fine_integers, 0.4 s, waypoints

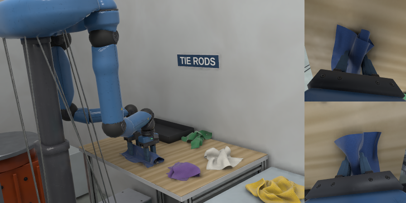R 352 -65 877, 0 -1 -100, -100 2 0, 28. L 353 73 879, 0 0 -100, 100 -2 0, 40. Base. Camera -632 -1452 1544, 58 78 -22, 79 -61 -9
35223,-6505,87715,21995,-22372,70,2794,35274,7282,87870,22433,21957,-22,4007,0,0,0

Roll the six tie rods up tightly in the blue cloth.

35238,-6513,87605,22018,-22389,76,2396,35412,7245,87695,22432,21959,-23,3195,5,0,0
